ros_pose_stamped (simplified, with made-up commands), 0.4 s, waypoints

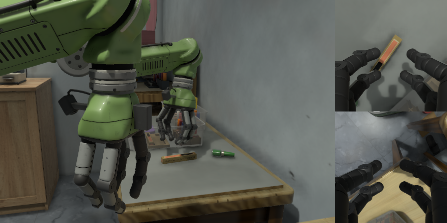R 389 -58 134, -1 0 -100, 17 99 0, 24, tips 18 -20 147, 18 20 147, -18 20 146, -18 -20 146. L 392 354 78, -9 -21 -97, -92 39 0, 36, tips 18 29 147, 18 -23 147, -18 -23 147, -18 22 147. Base. Camera 533 -370 337, -21 95 -23, 97 22 1
right_pose: {position: {x: 0.3891, y: -0.0581, z: 0.1342}, orientation: {x: -0.084, y: -0.996, z: 0.000, w: 0.003}}
right_gripper: {position: 0.0239}
right_thumb: {thumb_x: 0.0184, thumb_y: -0.0201, thumb_z: 0.1468}
right_index: {index_x: 0.0184, index_y: 0.0198, index_z: 0.1465}
right_middle: {middle_x: -0.0184, middle_y: 0.0200, middle_z: 0.1463}
right_ring: {ring_x: -0.0184, ring_y: -0.0200, ring_z: 0.1463}
left_pose: {position: {x: 0.3921, y: 0.3541, z: 0.0784}, orientation: {x: 0.549, y: -0.828, z: 0.064, w: 0.096}}
left_gripper: {position: 0.0360}
left_thumb: {thumb_x: 0.0184, thumb_y: 0.0289, thumb_z: 0.1467}
left_index: {index_x: 0.0184, index_y: -0.0231, index_z: 0.1469}
left_middle: {middle_x: -0.0184, middle_y: -0.0228, middle_z: 0.1468}
left_ring: {ring_x: -0.0184, ring_y: 0.0220, ring_z: 0.1471}
base: {forward: 0.0000, left: 0.0000, turn_left: 0.000}

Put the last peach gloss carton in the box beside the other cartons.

right_pose: {position: {x: 0.3891, y: -0.0582, z: 0.1342}, orientation: {x: -0.084, y: -0.996, z: 0.000, w: 0.003}}
right_gripper: {position: 0.0243}
right_thumb: {thumb_x: 0.0184, thumb_y: -0.0202, thumb_z: 0.1468}
right_index: {index_x: 0.0184, index_y: 0.0202, index_z: 0.1470}
right_middle: {middle_x: -0.0184, middle_y: 0.0203, middle_z: 0.1464}
right_ring: {ring_x: -0.0184, ring_y: -0.0203, ring_z: 0.1464}
left_pose: {position: {x: 0.3947, y: 0.3475, z: 0.0753}, orientation: {x: 0.393, y: -0.918, z: 0.016, w: 0.044}}
left_gripper: {position: 0.0210}
left_thumb: {thumb_x: 0.0184, thumb_y: 0.0203, thumb_z: 0.1466}
left_index: {index_x: 0.0184, index_y: -0.0193, index_z: 0.1466}
left_middle: {middle_x: -0.0184, middle_y: -0.0192, middle_z: 0.1465}
left_ring: {ring_x: -0.0184, ring_y: 0.0195, ring_z: 0.1468}
base: {forward: 0.0001, left: 0.0000, turn_left: 0.000}
